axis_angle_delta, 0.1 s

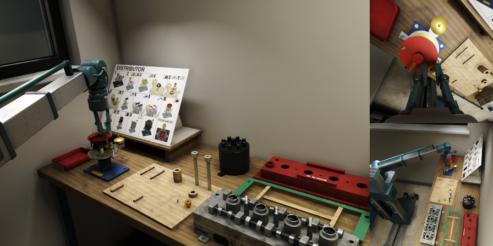R 344 -705 184, 0 0 -100, -78 -63 0, 18. Base. Camera -609 -66 587, 62 -71 -34, -77 -63 -8

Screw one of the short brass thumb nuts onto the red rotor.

position: 0.1 0.0 0.1; rotation: 0.00 0.00 1.00 12.0; gripper: 2.8
